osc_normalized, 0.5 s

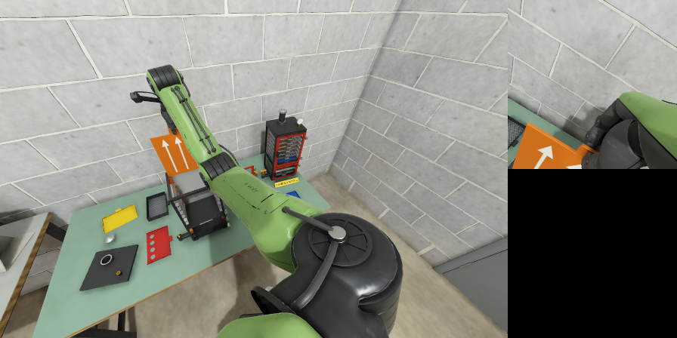R 711 -275 1318, 0 8 -100, 92 -38 -3, 0, tips 15 40 124, 23 54 125, 6 55 125, -10 38 59. Base. Head -48 44. Camera 106 -61 1660, 48 -53 -70, -74 -67 0

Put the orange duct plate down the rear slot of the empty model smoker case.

[-0.001, 0.003, -0.075, 0.000, 0.000, 0.000, 1.00, 0.000, 0.000, 0.000, 0.000, 0.000, 0.000, 0.000, 0.000, 0.000, 0.000, 0.000, 0.000, 0.000, 0.000, 0.000, 0.000, 0.000]
